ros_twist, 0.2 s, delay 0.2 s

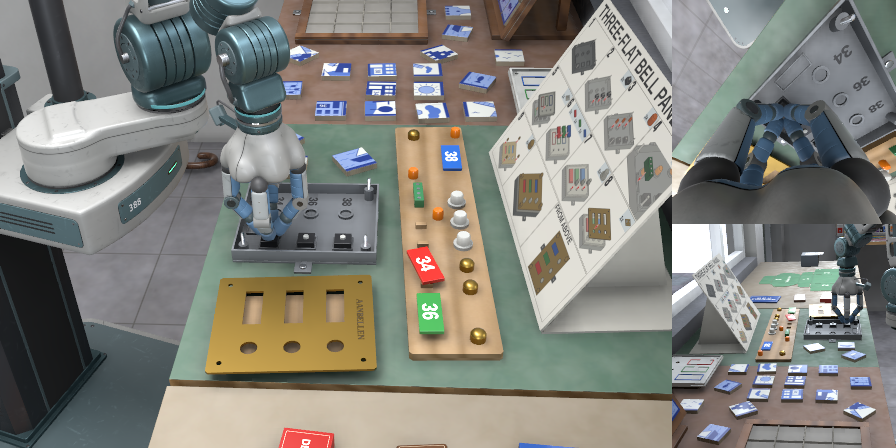R 408 -29 40, 0 1 -100, 95 30 0, 5, tips 0 -12 158, 11 0 159, 0 12 159, -13 0 158. Base. Camera 851 -860 725, -31 74 -59, 93 36 -3

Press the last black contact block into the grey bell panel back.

twist: {linear: {x: 0.000, y: 0.000, z: -0.023}, angular: {x: 0.00, y: 0.00, z: 0.00}}
gripper: {position: 0.000}
thumb: {thumb_x: 0.000, thumb_y: 0.004, thumb_z: -0.005}
index: {index_x: -0.015, index_y: 0.000, index_z: -0.009}
middle: {middle_x: 0.000, middle_y: -0.016, middle_z: -0.009}
ring: {ring_x: 0.008, ring_y: 0.000, ring_z: -0.008}
cmd_vel: {linear: {x: 0.000, y: 0.000}, angular: {z: 0.00}}
